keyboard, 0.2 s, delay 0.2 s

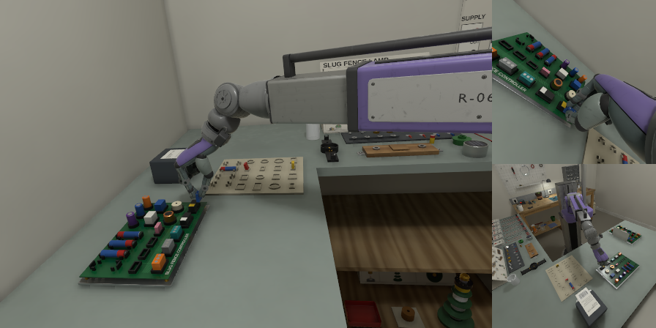R -146 311 618, 1 100 1, -99 0 15, 3, tips 15 38 121, 23 56 121, 6 55 123, -8 29 64, -17 31 56. Base. Camera 376, -4 38 93, 99 10 0

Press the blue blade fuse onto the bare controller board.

> a28 r2 s41 x3
